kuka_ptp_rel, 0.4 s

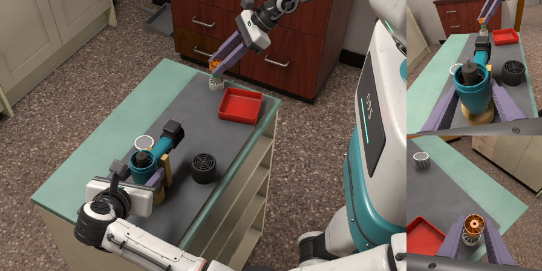R joints 54 103 -83 115 -84 16 -14, 442 -444 869, 67 23 -71, 32 -95 0, 36. L joints 52 4 -27 53 80 -85 105, 562 -54 885, -10 -84 -53, -99 12 0, 59. Torso joints 343. Base. Camera 333 553 1721, 10 -65 -75, -99 -12 -3

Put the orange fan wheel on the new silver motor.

R: PTP_REL {A1 -1.46, A2 -2.16, A3 -0.56, A4 -1.84, A5 -1.66, A6 -0.49, A7 1.15}
R: GRIP(0.2)
L: PTP_REL {A1 0.08, A2 -0.07, A3 -0.03, A4 -0.17, A5 -0.02, A6 0.02, A7 -0.03}
L: GRIP(49.4)
